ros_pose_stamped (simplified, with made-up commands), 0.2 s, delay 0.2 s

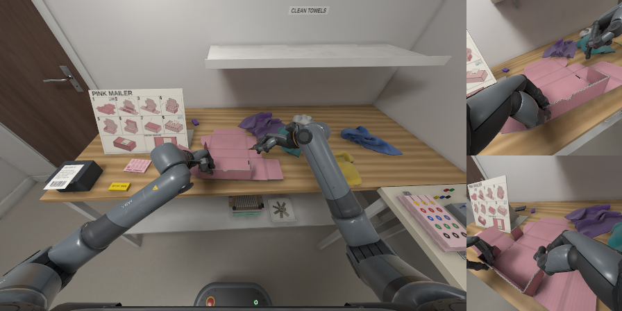R 570 -99 118, -27 67 -70, 96 21 -18, 0, tips 40 64 101, 25 42 66, 6 40 65, -17 91 119. L 516 87 82, -1 -34 -94, -100 5 -1, 0, tips 17 -38 123, 24 -52 124, 6 -52 123, -13 -52 121. Base. Head 0 46. Camera 131 0 563, 70 0 -72, 0 -100 0
right_pose: {position: {x: 0.5695, y: -0.0986, z: 0.1181}, orientation: {x: -0.604, y: -0.695, z: -0.176, w: 0.348}}
right_gripper: {position: 0.0000}
right_thumb: {thumb_x: 0.0397, thumb_y: 0.0640, thumb_z: 0.1015}
right_index: {index_x: 0.0246, index_y: 0.0416, index_z: 0.0657}
right_middle: {middle_x: 0.0056, middle_y: 0.0402, middle_z: 0.0649}
right_ring: {ring_x: -0.0166, ring_y: 0.0909, ring_z: 0.1194}
left_pose: {position: {x: 0.5157, y: 0.0873, z: 0.0821}, orientation: {x: 0.678, y: -0.715, z: 0.122, w: 0.123}}
left_gripper: {position: 0.0000}
left_thumb: {thumb_x: 0.0166, thumb_y: -0.0381, thumb_z: 0.1227}
left_index: {index_x: 0.0239, index_y: -0.0519, index_z: 0.1242}
left_middle: {middle_x: 0.0056, middle_y: -0.0523, middle_z: 0.1226}
left_ring: {ring_x: -0.0130, ring_y: -0.0519, ring_z: 0.1210}
base: {forward: 0.0000, left: 0.0000, turn_left: 0.000}
head: {pan: 0.000, tilt: 0.800}

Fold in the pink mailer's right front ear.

right_pose: {position: {x: 0.6273, y: -0.1396, z: 0.0793}, orientation: {x: -0.605, y: -0.695, z: -0.176, w: 0.347}}
right_thumb: {thumb_x: 0.0398, thumb_y: 0.0651, thumb_z: 0.1009}
right_index: {index_x: 0.0245, index_y: 0.0414, index_z: 0.0650}
right_middle: {middle_x: 0.0056, middle_y: 0.0402, middle_z: 0.0648}
right_ring: {ring_x: -0.0168, ring_y: 0.0974, ring_z: 0.1211}
left_pose: {position: {x: 0.5153, y: 0.0866, z: 0.0984}, orientation: {x: 0.678, y: -0.714, z: 0.121, w: 0.124}}
left_thumb: {thumb_x: 0.0192, thumb_y: -0.0589, thumb_z: 0.1143}
left_index: {index_x: 0.0230, index_y: -0.0378, index_z: 0.1174}
left_middle: {middle_x: 0.0056, middle_y: -0.0459, middle_z: 0.1188}
left_ring: {ring_x: -0.0130, ring_y: -0.0484, ring_z: 0.1195}
head: {pan: -0.002, tilt: 0.801}
